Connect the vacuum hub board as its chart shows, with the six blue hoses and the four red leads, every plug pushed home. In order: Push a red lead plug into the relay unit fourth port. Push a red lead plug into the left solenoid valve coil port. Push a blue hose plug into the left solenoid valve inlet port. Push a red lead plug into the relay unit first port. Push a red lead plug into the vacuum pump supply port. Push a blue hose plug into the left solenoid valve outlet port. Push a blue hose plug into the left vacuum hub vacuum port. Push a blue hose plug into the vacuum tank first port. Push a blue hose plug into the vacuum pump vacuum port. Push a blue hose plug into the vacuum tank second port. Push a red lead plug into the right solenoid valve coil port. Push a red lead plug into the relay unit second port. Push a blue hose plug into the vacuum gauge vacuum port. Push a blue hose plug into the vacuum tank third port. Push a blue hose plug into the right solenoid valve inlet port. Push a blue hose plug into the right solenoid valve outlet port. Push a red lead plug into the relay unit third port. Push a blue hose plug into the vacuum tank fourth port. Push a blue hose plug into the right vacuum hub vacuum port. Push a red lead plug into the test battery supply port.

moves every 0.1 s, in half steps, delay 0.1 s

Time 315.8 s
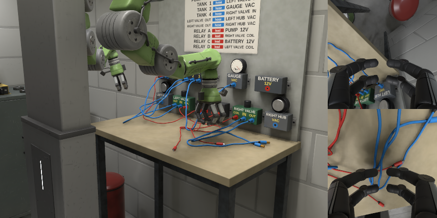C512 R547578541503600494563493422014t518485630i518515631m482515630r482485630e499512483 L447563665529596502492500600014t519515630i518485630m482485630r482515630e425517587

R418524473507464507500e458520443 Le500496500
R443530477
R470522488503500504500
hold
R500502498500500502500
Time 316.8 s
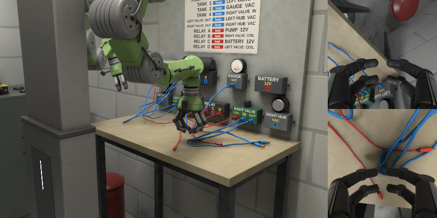C512 R529584536500600499582499443014t518485630i518515631m482515630r482485630e490515470 L447563665529596502492500600014t519515630i518485630m482485630r482515630e425516587

hold
hold
R499498496 B496500500
B483500500
B468500500
B459500500
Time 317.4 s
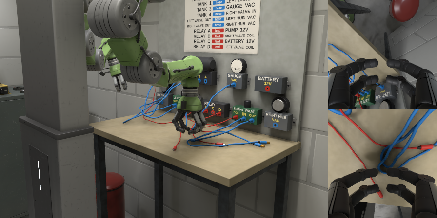C512 R528585534499600498582500443014t518485630i518515631m482515630r482485630e488515468 L446564663529596501492501600014t519515630i518485630m482485630r482515630e423516586

B462500500
B474500500
hold
hold
R518510516
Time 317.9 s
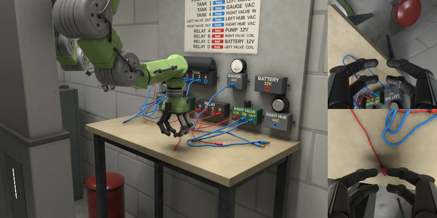C512 R515583521501600500582499443014t518485630i518515631m482515630r482485630e477515458 L432561650530595503492499600014t519515630i518485630m482485630r482515630e412516575

hold
hold
hold
hold
hold
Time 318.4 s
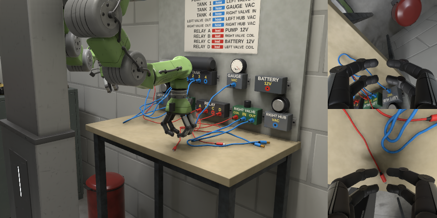C512 R517584524500600499582499443014t518485630i518515631m482515630r482485630e477515458 L435563652529596502492500600014t519515630i518485630m482485630r482515630e413516575

hold
hold
R505516507500484500500t500499500r500499500
R502530512500466500500
R500542514502454500500
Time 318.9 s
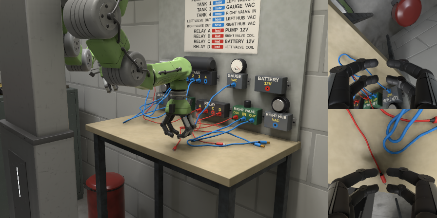C512 R518586525500600499586499449015t518485630i518515631m482515630r482484631e478516459 L436563653529596502492500600014t519515630i518485630m482485630r482515630e413516575

R500546514502452502500
R501546508502466502500
R503538504502484500500 L500498498
R502522500
R500508498
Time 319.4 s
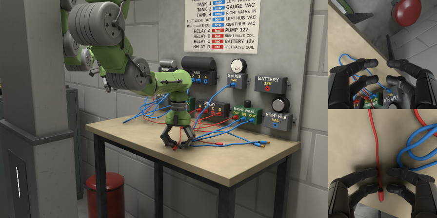C512 R518597528500600499597500475015t518484630i518515630m482515630r482484630e480519462 L435563652529596502492500600014t519515630i518485630m482485630r482515630e413516575

Ri500501501m500501501
Rt500500501
Rr500500501
Rt501500501i500502501
hold
Rm500501501
Rt500499501r500499501
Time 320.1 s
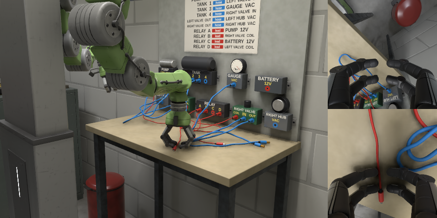C512 R518597528500600500597500475014t519485630i518515630m482515630r482485630e480519462 L435563652529596502492500600014t519515630i518485630m482485630r482515630e413516575

R499504492t500499502i500502502
R496504488t500498502m500501502r500499502
R496506486
Rm500501501
Rr500499501
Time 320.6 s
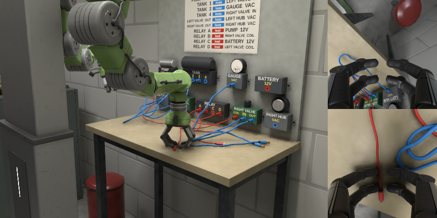C512 R518597527500600500597500476015t519485631i518516631m482515631r482485631e479519462 L435563653529596502492500600014t519515630i518485630m482485630r482515630e413516575

Rt499498501
hold
Rt499500501i500500501m500500501r500500501
Rt500505500i500495500m500495500r500505500
R497506492498500502500
Rt500504500i500495500m500495500r500505500
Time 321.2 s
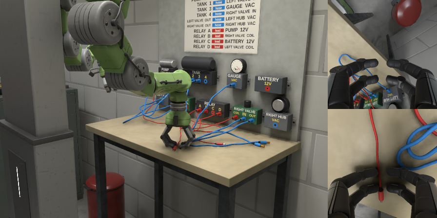C512 R518597527500600500597500475014t518485631i518515631m482515631r482486631e479519461 L435563653529596502492500600014t519515630i518485630m482485630r482515630e413516575

R499506494500500500500t500503500i500495500m500495500r500505500
Rt500503500i500495500m500495500r500505500
Rt500503500i500495500m500501500r500499500
Rt500504500i500495500m500501500r500499500
Rt500504500i500495500
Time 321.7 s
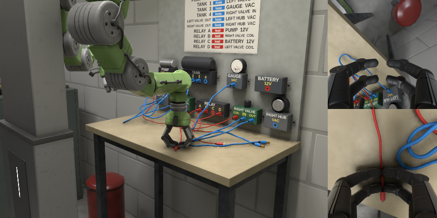C512 R517597527500600500597500476001t518491630i518508630m482510631r482491631e479519461 L435563652529596502492500600014t519515630i518485630m482485630r482515630e413516575

Rt500504500
Rt500504497i500493496m500493496r500507496
Rt500510493i500484489m500484490r500516490
Rt500515488i500476481m500477483r500523483
Rr500523484
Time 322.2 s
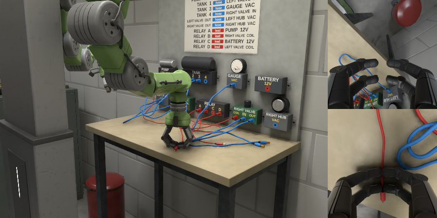C512 R517597527500600500597500476000t518492630i518507630m482508629r482491629e479519461 L435563652529596502492500600014t519515630i518485630m482485630r482515630e413516575

R497492494m500479485
R497472494r500521485
R500448498i500477483m500479486
R500432498t501511493i500481488m500484491r500516490
R500434498t501510494i500484490m500487493r500514492
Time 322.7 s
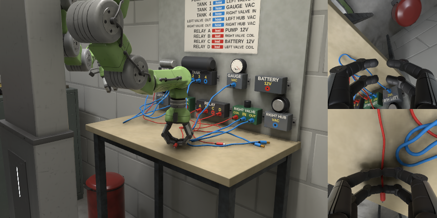C512 R517592526500600500597500476000t518493630i518507630m482507628r482492629e479517460 L435563653529596502492500600014t519515630i518485630m482485630r482515630e413516575

R500446498t500511492i500481487m500484490r500516489
R500466498t500512492i500480486m500482489r500518488
Rt500509495i500485491m500488493r500513493
Rt500507496i500487492m500490495r500511494
Rt500508495
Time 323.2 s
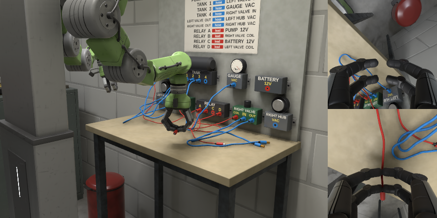C512 R517580527500600500597500476000t519493630i518507631m482508629r482492630e478514460 L435563652529596502492500600014t519515630i518485630m482485630r482515630e413516575

Rm500489494
hold
hold
B501500500
B510500500
B523500500
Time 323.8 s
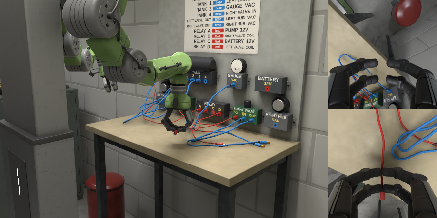C512 R517581527500600500597500476000t519493631i518506631m482508630r482492630e479514460 L435563653529596502492500600014t519515630i518485630m482485630r482515630e413516575

B535500499
B538500499
R511504507 B533500499
B520500500
hold
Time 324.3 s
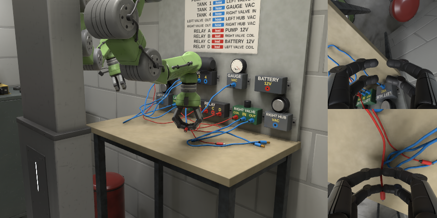C512 R529581538499600500597500475000t519493631i518506631m482508630r482492630e489514471 L447563664529596502493500600014t519515630i518485630m482485630r482515630e424516586

hold
hold
hold
hold
hold
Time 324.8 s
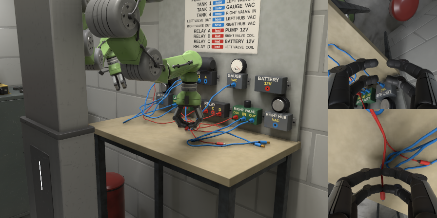C512 R528580537500600500597500476000t519493631i518506631m482508630r482492630e490513471 L446562663530595503492500600014t519515630i518485630m482485630r482515630e424516587

hold
hold
hold
hold
hold
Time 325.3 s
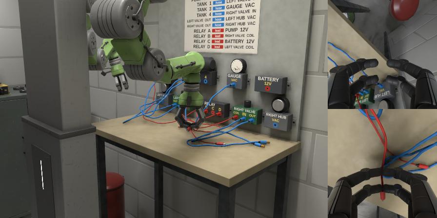C512 R530581539500600500597500475000t519493631i518506631m482508630r482492630e490514472 L448563665529596502493500600014t519515630i518485630m482485630r482515630e425516587

hold
L504500501
hold
hold
hold
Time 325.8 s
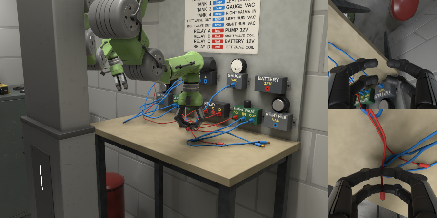C512 R530581538500600500597500475000t519493631i518506631m482508630r482492630e490514472 L448563665529596502493500600014t519515630i518485630m482485630r482515630e425516587

hold
hold
hold
hold
R511476511500516500500e510504515
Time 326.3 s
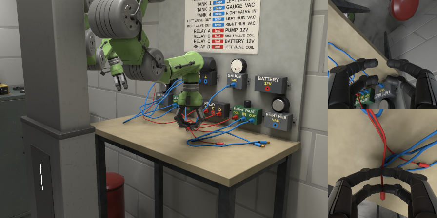C512 R529580538500600500597500475000t519493631i518506631m482508630r482492630e490514472 L447563664529596502493500600014t519515630i518485630m482485630r482515630e425516587

R523450523500532500500e518502530
R537420535500550500500t500509494i500486491m500488493r500513492e530496546 Le500500500
R544404543500562500500t500508495i500487492m500489494r500512493e538486558
R546394546500568500500t500509494i500486491m500488493r500513492e545478565
R544396545498570500500t500511493i500484489m500486491r500515490e547472568
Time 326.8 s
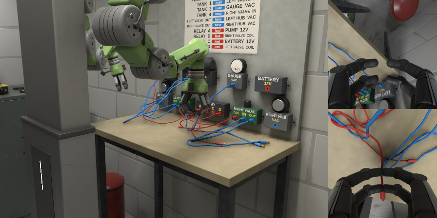C512 R536566545500600500584500446000t519493631i518506631m482508630r482492630e496513480 L447563664529596502493500600014t519515630i518485630m482485630r482515630e425516587

R543400547500572500500t500512492i500481487m500483489r500517488e547466568
R538410545500574500500t500514490i500479485m500481487r500519486
R530432540500576500500t500515489i500477483m500479485r500522484
R521454538500578500500t500516487i500475480m500478483r500524482
R513478535500578500500
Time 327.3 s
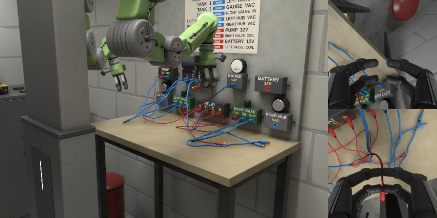C512 R546543558499600500533500406000t519493631i518507631m482507630r482492630e506504496 L447563665529596502493500600014t519515630i518485630m482485630r482515630e425516587

R506492533500578500500e516496532
R502498532500578500500t500516488i500475481r500523483e512492527
R500498530502576500500t500514490i500478484m500481487r500520486e509490525
R498500531502578500500t500511492i500482487m500484490r500516489e507492525
R496500533502578500500t500509494i500485491m500488493r500513492e507488523 Le500502502
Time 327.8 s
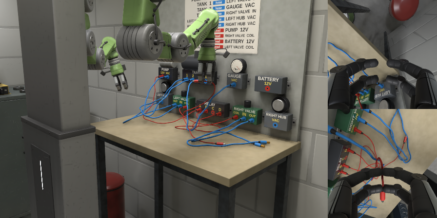C512 R548540567499600500465500406000t519493631i518507631m482507630r482492630e510502504 L447563665529596502493500600014t519515630i518485630m482485630r482515630e425516587

R495500535502578500500t500506496i500489494m500492496r500509495e508488527
R495498535502578500500t500504497i500493496m500495497r500505497e508494527
R493502535502578502500r500506497
R493508535502580500500t499505497i500492495m500494496r500507496
R492524529502580500500t499506497i500491495m500493496r500508496e503518524
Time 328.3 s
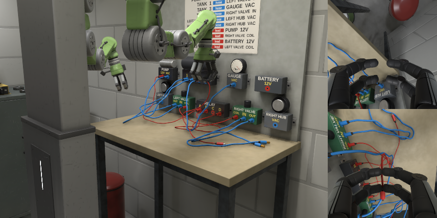C512 R546540577499600501413500450000t519492631i518507632m482508631r482492631e512500511 L447563665529596502493500600014t519515630i518485630m482485630r482515630e425516587

R489542524502578500500t500506496i500490494m500492495r500509495
R490570513502578500500t500507496i500489493m500491495
R489590508502578500500t500507495i500488492m500490494r500510494
R488608502502578500500t500508495i500487492r500511494
R490610503502578500500i500487491m500489493r500512493
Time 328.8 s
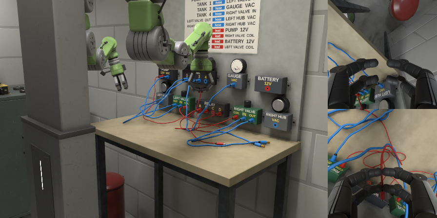C512 R543555583500600502402500518000t519492631i518507632m482508630r482492631e511511514 L447563664529596502493500600014t519515630i518485630m482485630r482515630e425517587

R497610508502574500500t500509494i500486490m500488492r500512492
R509600519502566500500i500485490m500487492r500513492
R524570527502544500500t500510493i500484489r500514491
R532538532502522500500m500486491
R525514521t500511492i500483488m500485490r500515490
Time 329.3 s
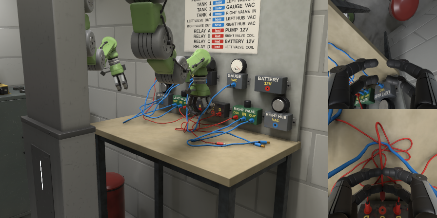C512 R543579587501600501426500568000t519493631i518507632m482508630r482492631e511521517 L447563664529596502493500600014t519515630i518485630m482485630r482515630e425516587

Ri500482488r500516490
R501498496t500512492i500481487m500484489r500517489
Rt500511493i500483489m500485491r500515491
Rt500508495i500486491m500488493r500512493
hold
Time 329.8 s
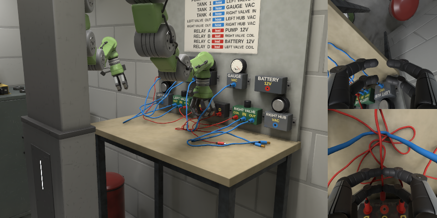C512 R547582591501600502430500572000t519493631i518507632m482508630r482492630e513520520 L447563664529596502493500600014t519515630i518485630m482485630r482515630e425517587

R502498500
hold
hold
hold
R505498505
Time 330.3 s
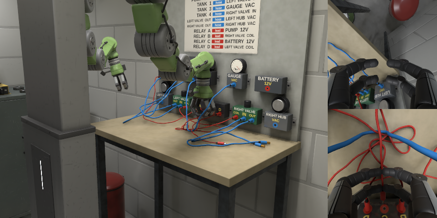C512 R548582591501600502430500572000t519493631i518507632m482508631r482492631e514519520 L448563665529596502493500600014t519515630i518485630m482485630r482515630e425516587

R512498513
R516498516
R516500512
R513498510
R511498507
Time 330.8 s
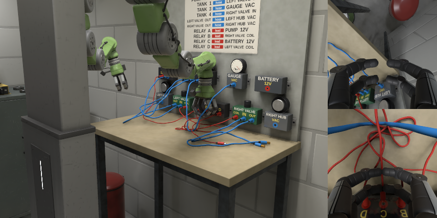C512 R551582595501600501430500572000t519493631i518507632m482508631r482492631e516517523 L447563665529596502493500600014t519515630i518485630m482485630r482515630e425516587

R509496505505498493500
R506496503511500489500
R504494501509500491500t500510493i500484489m500486491r500514491
R504494501505500495500t500512492i500481487m500483489r500516489
Rt500513491i500479485m500481487r500519487
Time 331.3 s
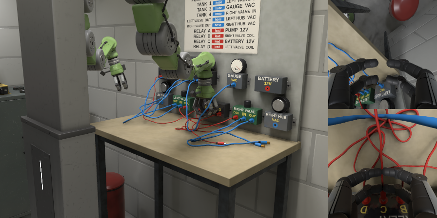C512 R552582596506600506430500571000t519493631i518507632m482508631r482492631e515518522 L447563664529596502493500600014t519515630i518485630m482485630r482515630e425516587

Rt500515489i500477482m500479484r500521484
Rt500516487i500475480m500477482r500523482
Rt500517487i500474479m500476481
hold
R504494501505500495500
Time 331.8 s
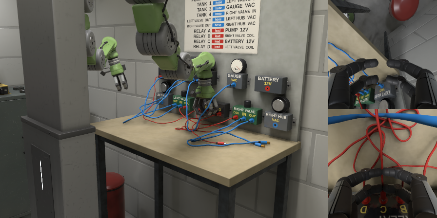C512 R552582596506600506430500571000t518493631i518507632m482508631r482492631e515518522 L447563664529596502493500600014t519515630i518485630m482485630r482515630e425516587

R507494505509500491500
R511492509509500491500
R516490512507500493500
R522486517r500524481
R525486519
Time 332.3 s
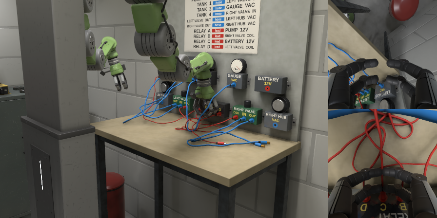C512 R553582597511599511430500571000t518493631i518507632m482508631r482492631e513520520 L447562664529596502493500600014t519515630i518485630m482485630r482515630e425516587

R527484521
R531482524
R525486519
R518490512
R509494505
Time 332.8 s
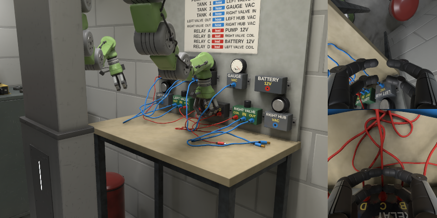C512 R553582597511599510430500571000t518493631i518507632m482508631r482492631e515519522 L446562664529596502493500600014t519515630i518485630m482485630r482515630e425516587

R502496498
R501496496
R502496498
hold
hold
